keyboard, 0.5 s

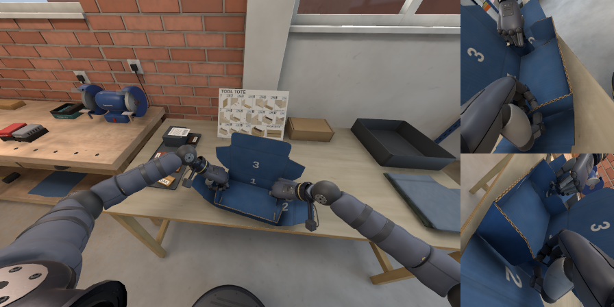R 202 579 352, 10 92 37, -94 -4 35, 0, tips 17 37 106, 19 51 108, 7 45 62, -10 43 56, -22 42 51. L -48 567 376, 0 100 0, -100 0 1, 0, tips 17 -36 106, 19 -51 107, 6 -43 72, -10 -40 64, -21 -40 58. Base. Head 11 43. Camera 616, 0 68 73, 100 0 0

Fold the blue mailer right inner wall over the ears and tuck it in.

L> d6 f21 w11 middle 0 -1 -4 ring 0 0 -4 little 0 -1 -4
